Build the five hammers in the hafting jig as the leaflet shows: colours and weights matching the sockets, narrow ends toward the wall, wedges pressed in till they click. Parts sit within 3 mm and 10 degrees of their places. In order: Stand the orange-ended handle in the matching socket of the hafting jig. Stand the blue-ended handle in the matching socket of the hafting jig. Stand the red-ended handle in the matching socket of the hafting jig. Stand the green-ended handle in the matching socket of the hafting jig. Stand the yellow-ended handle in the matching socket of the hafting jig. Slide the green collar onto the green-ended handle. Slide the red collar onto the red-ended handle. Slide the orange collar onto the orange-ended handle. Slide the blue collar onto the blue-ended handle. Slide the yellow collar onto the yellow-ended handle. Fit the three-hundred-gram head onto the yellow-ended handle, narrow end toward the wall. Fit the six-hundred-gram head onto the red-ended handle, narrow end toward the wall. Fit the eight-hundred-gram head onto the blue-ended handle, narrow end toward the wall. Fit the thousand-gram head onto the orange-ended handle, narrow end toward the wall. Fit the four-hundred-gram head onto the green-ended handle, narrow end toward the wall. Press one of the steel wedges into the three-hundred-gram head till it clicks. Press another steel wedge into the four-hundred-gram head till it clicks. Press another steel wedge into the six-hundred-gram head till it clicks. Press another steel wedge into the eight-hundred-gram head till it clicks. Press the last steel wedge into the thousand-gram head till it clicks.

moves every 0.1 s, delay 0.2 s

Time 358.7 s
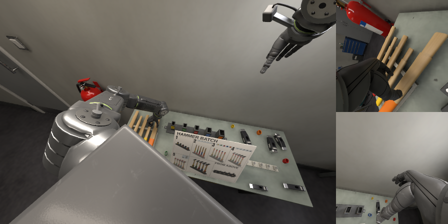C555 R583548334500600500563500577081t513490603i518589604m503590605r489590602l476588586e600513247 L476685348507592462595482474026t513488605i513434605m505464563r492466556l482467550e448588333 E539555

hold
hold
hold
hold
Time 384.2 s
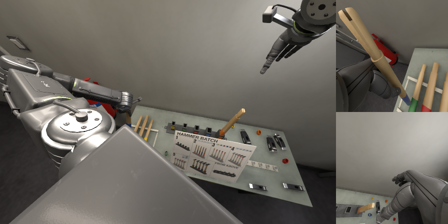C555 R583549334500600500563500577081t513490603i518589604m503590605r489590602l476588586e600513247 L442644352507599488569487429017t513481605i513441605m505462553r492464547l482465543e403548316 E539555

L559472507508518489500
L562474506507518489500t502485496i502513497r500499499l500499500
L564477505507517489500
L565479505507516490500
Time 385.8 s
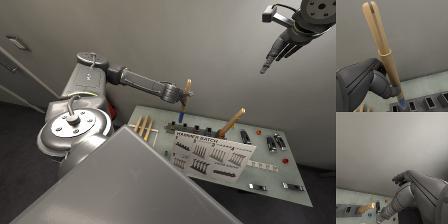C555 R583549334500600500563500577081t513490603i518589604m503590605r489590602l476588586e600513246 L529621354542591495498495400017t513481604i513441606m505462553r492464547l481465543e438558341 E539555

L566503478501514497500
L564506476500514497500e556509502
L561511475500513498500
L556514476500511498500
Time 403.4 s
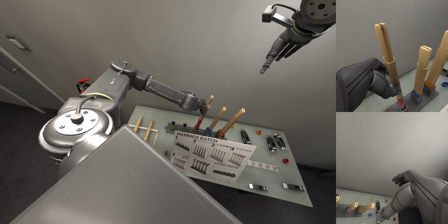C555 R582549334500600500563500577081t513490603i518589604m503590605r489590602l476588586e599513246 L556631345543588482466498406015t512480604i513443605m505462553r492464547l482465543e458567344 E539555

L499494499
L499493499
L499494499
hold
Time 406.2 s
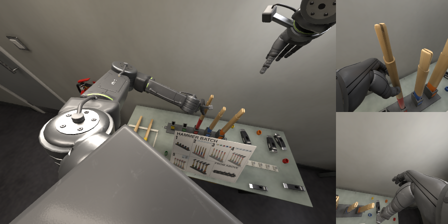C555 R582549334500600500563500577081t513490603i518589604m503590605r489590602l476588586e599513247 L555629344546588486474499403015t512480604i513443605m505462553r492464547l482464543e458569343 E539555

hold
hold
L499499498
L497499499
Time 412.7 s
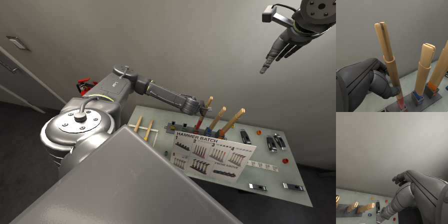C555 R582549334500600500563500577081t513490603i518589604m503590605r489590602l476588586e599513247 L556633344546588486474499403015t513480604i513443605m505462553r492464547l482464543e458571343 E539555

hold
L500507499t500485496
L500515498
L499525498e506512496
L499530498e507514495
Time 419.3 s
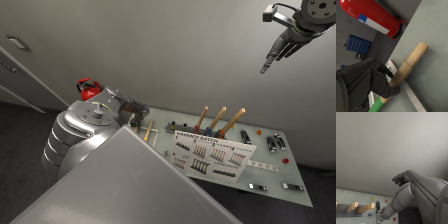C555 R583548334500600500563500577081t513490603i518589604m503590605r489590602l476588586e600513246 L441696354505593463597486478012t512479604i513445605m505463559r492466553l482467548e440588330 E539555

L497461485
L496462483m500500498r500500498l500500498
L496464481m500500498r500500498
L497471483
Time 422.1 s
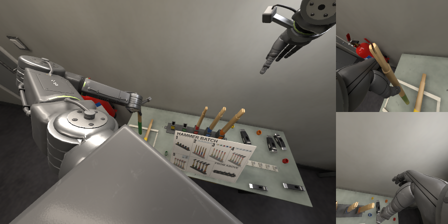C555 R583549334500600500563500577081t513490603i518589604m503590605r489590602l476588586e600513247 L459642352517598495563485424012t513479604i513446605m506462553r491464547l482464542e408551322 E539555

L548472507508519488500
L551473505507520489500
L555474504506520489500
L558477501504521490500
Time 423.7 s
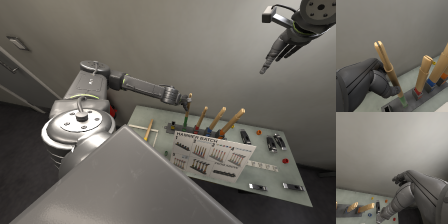C555 R582549334500600500563500577081t513490603i518589604m503590605r489590602l476588586e599513246 L533628349541589480471492405012t513479604i513446605m506462553r491464547l482464542e435564339 E539555

hold
hold
hold
hold
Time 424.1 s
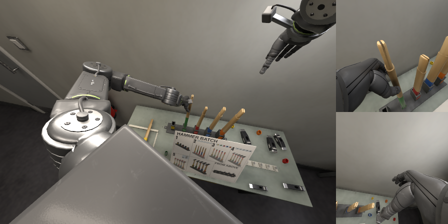C555 R582549334500600500563500577081t513490603i518589604m503590605r489590602l476588586e600513247 L534629349541589479469492405012t513479604i513446605m506462553r491464547l482464542e436566339 E539555

hold
hold
hold
L501499500
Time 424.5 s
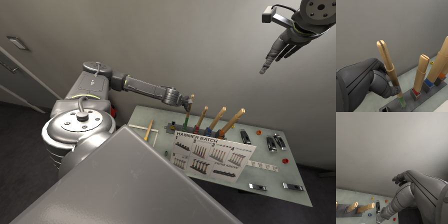C555 R582549334500600500563500577081t513490603i518589604m503590605r489590602l476588586e600513247 L534629349541589479469492405012t513479604i513446605m506462553r491464547l482464542e436566339 E539555

L501499502
L501499504
L501499505
L500500505i501513496e503497502
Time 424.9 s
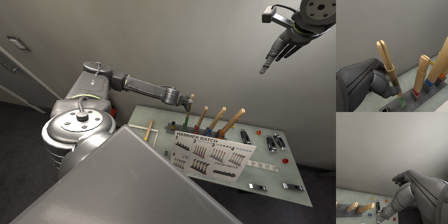C555 R582549334500600500563500577081t513490603i518589604m503590605r489590602l476588586e600513247 L534629350541589479469492405012t513479604i513446605m506462553r491464547l482464542e436566339 E539555

L500502503e504498502
L500505500
L500506499
L500506498
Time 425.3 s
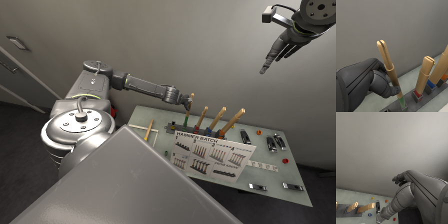C555 R582549334500600500563500577081t513490603i518589604m503590605r489590602l476588586e600513247 L534630352541589479469492405012t513479604i513446605m506462553r491464547l482464542e437565340 E539555

L500506499
L500506498
L500498498
L500497498
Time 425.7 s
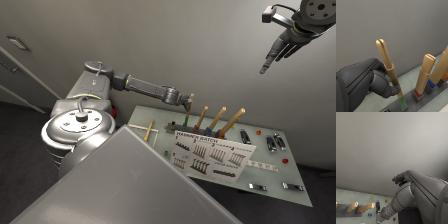C555 R582549334500600500563500577081t513490603i518589604m503590605r489590602l476588586e600513247 L534632352542589480469493405012t514478604i513446605m506462553r491464547l482464542e437566340 E539555

hold
hold
hold
hold
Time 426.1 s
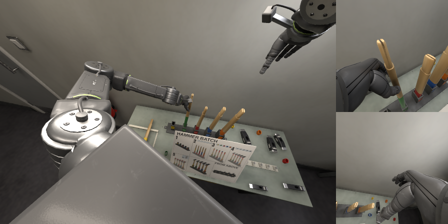C555 R582549334500600500563500577081t513490603i518589604m503590605r489590602l476588586e600513247 L534631352541589479469492405012t513478604i513445605m506462553r491464547l482464542e437566339 E539555

L500495498
L500492498
L500492499
hold
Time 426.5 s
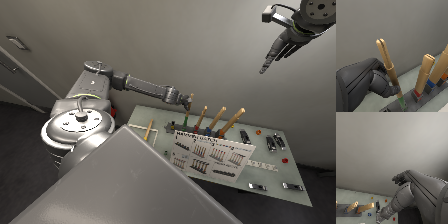C555 R582549334500600500563500577081t513490603i518589604m503590605r489590602l476588586e600513247 L534631352541589479469492405012t513478604i513445605m506462553r491464547l482464542e437565340 E539555

hold
hold
hold
Lt500485496
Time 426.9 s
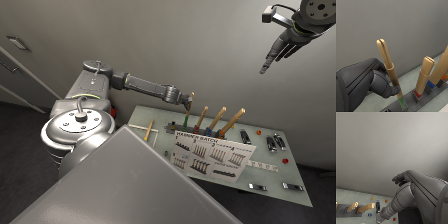C555 R582549334500600500563500577081t513490603i518589604m503590605r489590602l476588586e600513247 L534629352541589479469492405012t513478604i513445605m506462553r491464547l482464542e437565340 E539555

hold
hold
hold
L500499497501500500500
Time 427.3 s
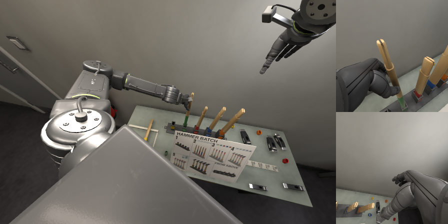C555 R582549334500600500563500577081t513490603i518589604m503590605r489590602l476588586e600513247 L534629352541589479469492405012t512478604i513445605m506462553r491464547l482464542e437565340 E539555

L500499496502499500500
L500499494503499500500
L500499493503498499500
L499499492504498499500
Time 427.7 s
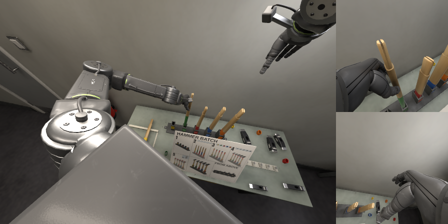C555 R582549334500600500563500577081t513490603i518589604m503590605r489590602l476588586e600513247 L534629352541589480470493405012t512478604i512445605m506462553r491464547l482464542e437565339 E539555

L500499492504497499500
L500499493
L500499495502498500500
hold
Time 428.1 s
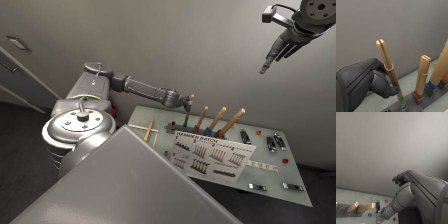C555 R582549334500600500563500577081t513490603i518589604m503590605r489590602l476588586e600513247 L534629349543589486472498404012t512478604i512445605m506462553r491464547l482464542e437566339 E539555

L500499498501500500500
hold
hold
L500499498
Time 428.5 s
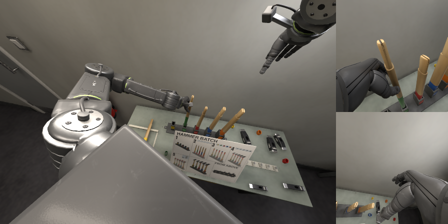C555 R582549334500600500563500577081t513490603i518589604m503590605r489590602l476588586e600513247 L534629349543589487473499404012t512478604i512445605m506462553r491464547l482464542e437567339 E539555

hold
hold
hold
hold
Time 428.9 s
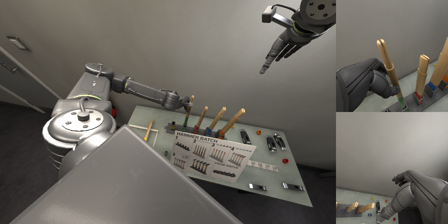C555 R582549334500600500563500577081t513490603i518589604m503590605r489590602l476588586e600513247 L534629349543589487473499404012t512478604i512445605m506462553r491464547l482464542e437567339 E539555

hold
hold
L501500498
hold
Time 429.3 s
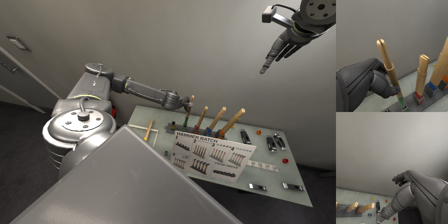C555 R582549334500600500563500577081t513490603i518589604m503590605r489590602l476588586e600513247 L534629349543589487473499404012t512478604i512445605m506462553r491464547l482464542e437567339 E539555

L501503498
L500504498
L500506498
L500506498
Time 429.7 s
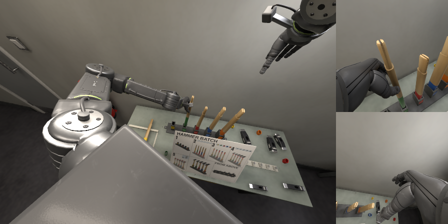C555 R582549334500600500563500577081t513490603i518589604m503590605r489590602l476588586e600513247 L534630349543589487473499404012t512478604i512445605m506462553r491464547l482464542e437567339 E539555

L500506499
L500506499
hold
hold
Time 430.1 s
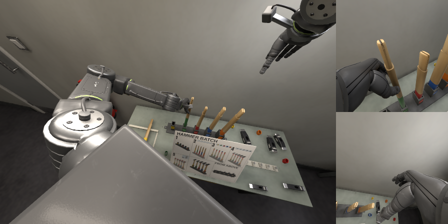C555 R582549334500600500563500577081t513490603i518589604m503590605r489590602l476588586e600513247 L534632349543589487473499404012t512478604i512445605m506462553r491464547l482464542e438569339 E539555

hold
L500499498
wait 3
L500507499
L500515499
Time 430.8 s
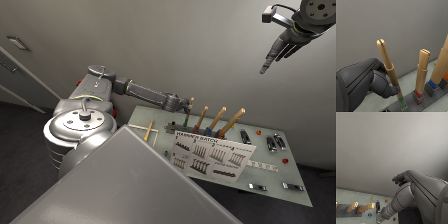C555 R582549334500600500563500577081t513490603i518589604m503590605r489590602l476588586e600513247 L534633349543589487473499404012t512478604i512445605m506462553r491464547l482464542e438569339 E539555

L500526498
L499531498e509514498
L499533498e510514498
L499532499t501489497i502510497
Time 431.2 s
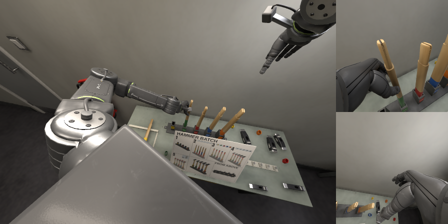C555 R582549334500600500563500577081t513490603i518589604m503590605r489590602l476588586e600513247 L534638349543589487473499404012t512478604i512445605m506462553r491464547l482464542e439571338 E539555

L499526499t500496499i500504499
L500519498t500501500i500499500
L500510498t500501500i500499500
L498503499t500502500i500499500
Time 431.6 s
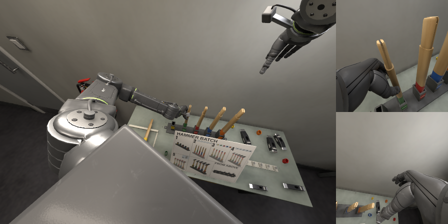C555 R582549334500600500563500577081t513490603i518589604m503590605r489590602l476588586e600513247 L534650349543589487473499404013t512479604i512444605m506462553r491464547l482464542e442576337 E539555

L490495501t500502500i500498500
L480489503t500502500i500498500
L471485506500499500500t500507500i500492500m500501503r500501503l500501503
L465487510499498500500t501507500i500492500m500500505l500501502
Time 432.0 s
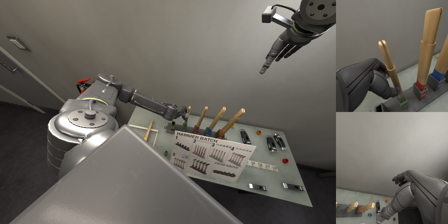C555 R582549334500600500563500577081t513490603i518589604m503590605r489590602l476588586e599513247 L532651349543589487473499404017t512481604i512442606m506462553r491464547l482464542e441577337 E539555

L463501521495497499500m500500505r500502506l500501503
L464517532491495498500m500500505r500501503l501502503e485488497
L464529542487493498500m500501504l501502503
L464533546486490499500m500501503r500500502l501501503
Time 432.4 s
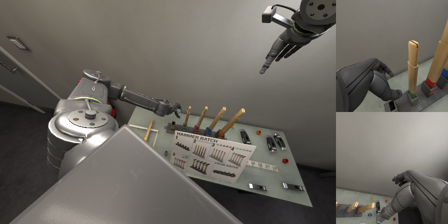C555 R582549334500600500563500578081t513490603i518589604m503590605r489590602l476588586e600513247 L521649354544589486475497403027t513488604i512434606m506462558r492466551l482466545e432572335 E539555

L463533545486488501500r500500503
L462532543487485504500r500500502
L463528538488483507500m500500501r500500502l500500501
L466525533489482509500l500500501e526495513
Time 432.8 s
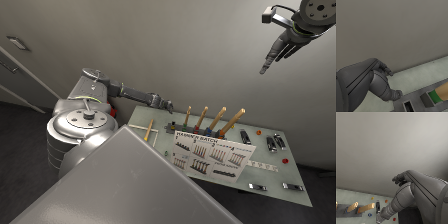C555 R583549334500600500563500577081t513490603i518589604m503590605r489590602l476588586e600513246 L509661369547585476486480403027t513488604i512434606m506464562r492466554l482467549e431570335 E539555

L469520526491482511500
L472517520491482513500
L475514513492482515500
L477513508492483515500
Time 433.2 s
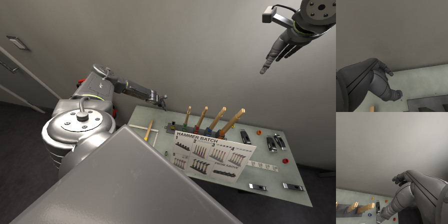C555 R583549334500600500563500577081t513490603i518589604m503590605r489590602l476588586e600513246 L497669381544586474509467406027t513488604i512434606m506464562r492466556l482467550e438569339 E539555

L478512502492483515500
L479511498492483515500
L480510494492483516500
L481509491492484516500
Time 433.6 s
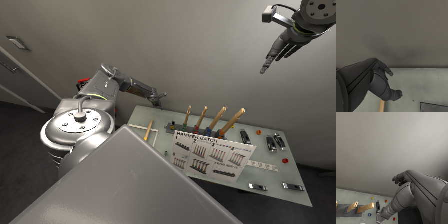C555 R583549334500600500563500577081t513490603i518589604m503590605r489590602l476588586e600513246 L490674385536590474531462413027t513488604i512434606m506464562r492466556l482467550e444570341 E539555

L482509488493483516500
L482508484493483516500e518506502
L482508480494483516500
L483507476494483515500
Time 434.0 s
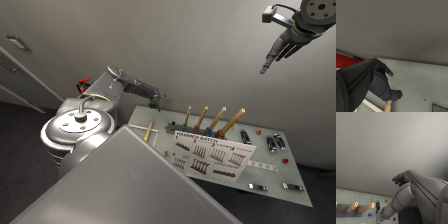C555 R583549334500600500563500577081t513490603i518589604m503590605r489590602l476588586e600513246 L482678382524593471557463427027t513488604i512434606m506464562r492466556l482467550e448572341 E539555

L483508471494482515500
L483509466494482515500
L482510460494481515500
L483511455495481514500
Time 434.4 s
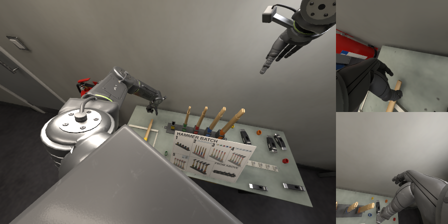C555 R582549334500600500563500577081t513490603i518589604m503590605r489590602l476588586e600513246 L475681375514594468577470444027t513488604i512434606m506464562r492466556l482467550e452573341 E539555

L482512450496481513500e503510496
L483513448497482511500e502510496
L486512455498485508500
L490510465498488506500
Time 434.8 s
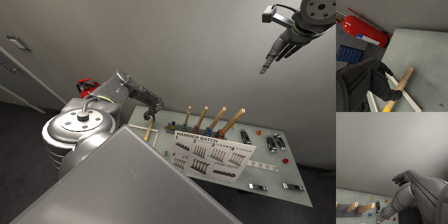C555 R582549334500600500563500577081t513490603i518589604m503590605r489590602l476588586e600513246 L469685360506594465591481464027t513488604i512434606m506464562r492466556l482467550e454577340 E539555

L495506480498493503500
L498503490
hold
hold
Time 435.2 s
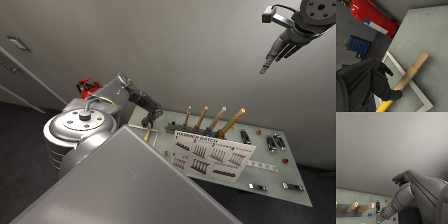C555 R582549334500600500563500577081t513490603i518589604m503590605r489590602l476588586e600513247 L465689350505593464596486477027t513488604i512434606m506464562r492466556l482467550e453579339 E539555

hold
L501505498
L501511497500499500500
L501518497
L501520497t500497500i500503500
